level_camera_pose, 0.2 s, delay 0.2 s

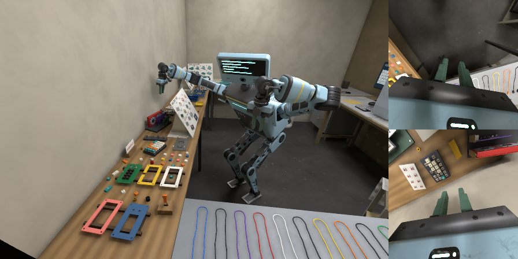R -287 412 1498, -16 98 7, -39 0 -92, 26. L 308 394 778, 1 100 1, 76 -1 -65, 26. Base. Camera 645, 0 46 89, 100 1 0
R428603624484598507461500408026 L577598444501600501576499435026 B500500500

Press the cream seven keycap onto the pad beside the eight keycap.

R439592600496600504437501422026
